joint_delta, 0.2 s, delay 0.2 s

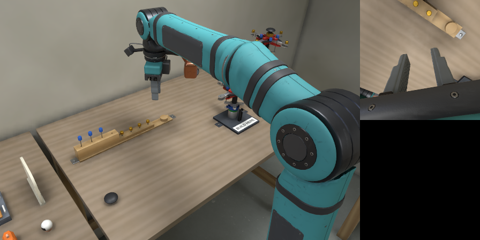R joints 10 0 93 0 86 127, 653 -99 1022, 0 0 -100, 69 -72 0, 34. Camera -1 378 1499, 60 -54 -59, -66 -76 2

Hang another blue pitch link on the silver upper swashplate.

R376535473502495630500
